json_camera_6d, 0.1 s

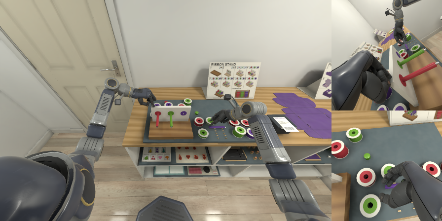R 291 68 677, -56 61 56, 42 -38 83, 22, tips 15 28 125, 23 65 126, 6 66 125, -10 40 66, -21 39 60. L -78 -30 655, 44 60 67, -89 37 25, 0, tips 21 -44 80, 17 -51 125, 6 -44 74, -10 -40 66, -22 -39 60. Base. Head 14 45. Camera 629, 0 -70 -71
{"right": {"position": [0.291, 0.068, 0.677], "rotation": [-0.715, -0.698, 0.048, 0.422, -0.375, 0.825], "gripper": 0.022, "thumb": [0.015, 0.028, 0.125], "index": [0.023, 0.065, 0.126], "middle": [0.006, 0.066, 0.125], "ring": [-0.010, 0.040, 0.066], "little": [-0.021, 0.039, 0.060]}, "left": {"position": [-0.078, -0.030, 0.655], "rotation": [0.098, 0.713, -0.694, -0.894, 0.370, 0.253], "gripper": 0.000, "thumb": [0.021, -0.044, 0.080], "index": [0.017, -0.051, 0.125], "middle": [0.006, -0.044, 0.074], "ring": [-0.010, -0.040, 0.066], "little": [-0.022, -0.039, 0.060]}, "base": [0.000, 0.000, 0.000], "head": [0.249, 0.790]}

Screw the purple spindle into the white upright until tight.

{"right": {"position": [0.304, 0.068, 0.681], "rotation": [-0.813, -0.582, 0.025, 0.362, -0.471, 0.804], "gripper": 0.022, "thumb": [0.014, 0.028, 0.125], "index": [0.023, 0.065, 0.126], "middle": [0.006, 0.065, 0.125], "ring": [-0.010, 0.041, 0.066], "little": [-0.021, 0.039, 0.060]}, "left": {"position": [-0.077, -0.020, 0.665], "rotation": [0.096, 0.707, -0.701, -0.902, 0.359, 0.239], "gripper": 0.000, "thumb": [0.021, -0.044, 0.081], "index": [0.017, -0.051, 0.125], "middle": [0.006, -0.043, 0.074], "ring": [-0.010, -0.040, 0.066], "little": [-0.022, -0.039, 0.060]}, "base": [0.000, 0.000, 0.001], "head": [0.248, 0.790]}
